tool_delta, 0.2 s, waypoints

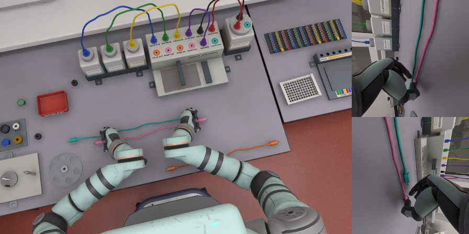R 80 1059 268, 61 78 13, -22 1 98, 6, tips 14 26 90, 15 52 92, 5 37 63. L -244 1059 193, -61 79 -10, 19 2 -98, 6, tips 15 -26 90, 15 -52 92, 6 -37 63. Base. Camera 1801, 0 97 26, 100 0 0

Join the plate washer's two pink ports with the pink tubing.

R506500507499501500501t500500500i500500500m500500500 L506499508499500502501t500500500i501500500m500500500 B500500500
